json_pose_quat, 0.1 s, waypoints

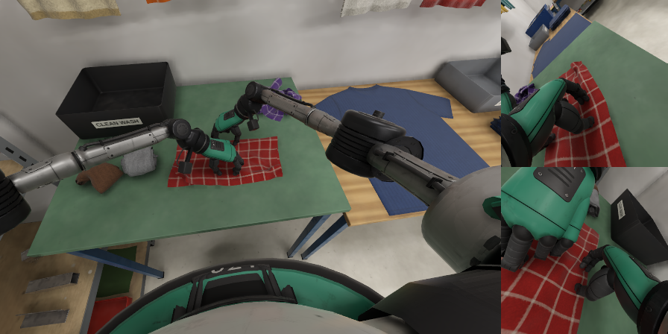R 567 -4 877, 1 1 -100, 13 99 1, 33, tips 15 23 124, 24 71 125, 6 71 125, -10 40 66, -21 39 60. L 443 9 878, 1 -1 -100, 0 100 -1, 34, tips 15 -23 124, 24 -71 125, 7 -72 125, -10 -40 66, -21 -39 60. Base. Head -9 54. Camera 81 -11 1423, 56 -9 -83, -15 -99 0
{"right": {"position": [0.567, -0.004, 0.877], "rotation": [0.004, 0.066, 0.998, 0.004], "gripper": 0.033, "thumb": [0.015, 0.023, 0.124], "index": [0.024, 0.071, 0.125], "middle": [0.006, 0.071, 0.125], "ring": [-0.010, 0.040, 0.066], "little": [-0.021, 0.039, 0.060]}, "left": {"position": [0.443, 0.009, 0.878], "rotation": [0.004, 0.001, 1.000, -0.006], "gripper": 0.034, "thumb": [0.015, -0.023, 0.124], "index": [0.024, -0.071, 0.125], "middle": [0.007, -0.072, 0.125], "ring": [-0.010, -0.040, 0.066], "little": [-0.021, -0.039, 0.060]}, "base": [0.000, 0.000, 0.000], "head": [-0.150, 0.950]}

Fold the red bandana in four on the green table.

{"right": {"position": [0.567, -0.004, 0.872], "thumb": [0.015, 0.022, 0.124], "index": [0.024, 0.072, 0.125], "middle": [0.006, 0.072, 0.125], "ring": [-0.010, 0.040, 0.065]}, "left": {"position": [0.443, 0.009, 0.872], "rotation": [0.001, -0.002, 1.000, -0.001], "index": [0.023, -0.071, 0.126], "middle": [0.007, -0.072, 0.126]}, "head": [-0.137, 0.947]}
